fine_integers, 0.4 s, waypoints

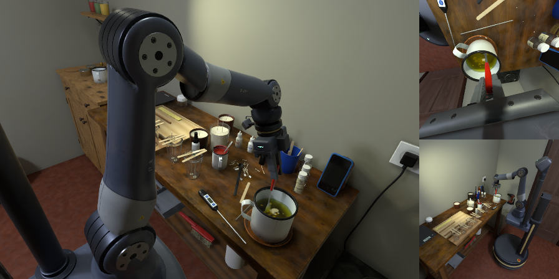R 466 -114 193, 4 -35 -94, 99 13 0, 15. Base. Camera -37 -328 618, 61 58 -54, 71 -71 4
46557,-11418,19260,18822,21448,-3411,1544,0,0,0

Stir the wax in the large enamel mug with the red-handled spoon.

42499,-15704,19254,18873,21480,-3352,823,0,13,-1
